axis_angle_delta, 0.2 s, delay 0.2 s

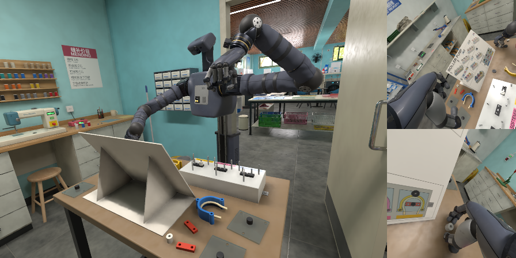R 629 -79 15, 0 1 -100, 95 -30 0, 26, tips 15 26 124, 24 67 126, 6 68 125, -10 40 66, -22 39 60. L 403 418 382, 0 -1 -100, -97 24 -1, 29, tips 16 -16 107, 16 -77 108, 6 -44 74, -10 -40 66, -21 -39 59. Base. Camera 855 818 415, -61 -76 -25, -77 64 -7

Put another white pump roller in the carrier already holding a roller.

right position: 0.0 0.0 0.0; gripper: 0.9; thumb: 0.0 0.9 0.0; index: 0.0 -1.1 0.0; middle: 0.0 -0.9 0.0; ring: 0.0 0.0 0.0; little: 0.0 0.0 0.0
left position: 0.0 0.0 0.0; gripper: 2.9; thumb: 0.1 0.0 0.0; index: -0.1 0.0 0.0; middle: 0.0 0.0 0.0; ring: 0.0 -0.1 -0.1; little: 0.0 0.0 0.0
base: 0.0 0.0 0.0
